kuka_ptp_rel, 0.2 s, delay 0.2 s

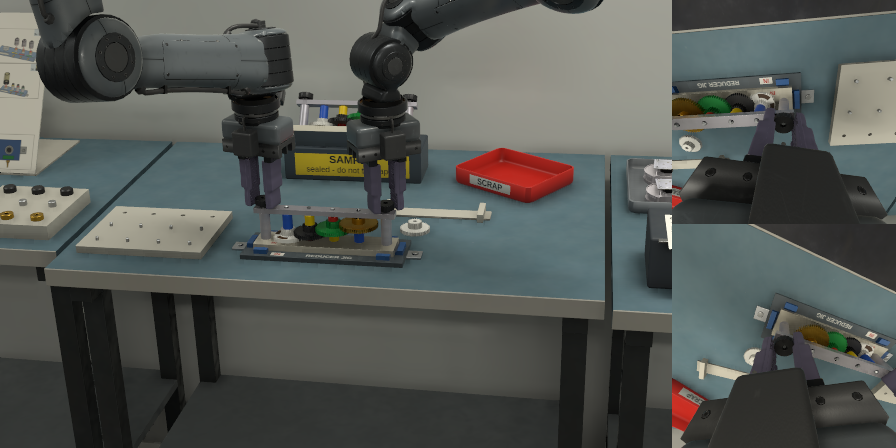R joints 35 25 -74 82 -67 -46 -81, 354 -107 86, 0 0 -100, -52 85 0, 25. L joints -4 -10 -27 82 56 -78 136, 354 77 84, 0 0 -100, 25 97 0, 25. Torso joints 685. Base. Camera -1122 -388 693, 89 22 -39, 22 -98 -4

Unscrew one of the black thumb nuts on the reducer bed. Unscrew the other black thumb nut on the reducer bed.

R: PTP_REL {A1 0.02, A2 -0.02, A3 -0.02, A4 -0.04, A5 0.03, A6 0.01, A7 -0.37}
R: GRIP(14.5)
L: PTP_REL {A1 0.02, A2 -0.05, A3 0.12, A4 -0.03, A5 0.06, A6 0.04, A7 0.09}
L: GRIP(14.5)
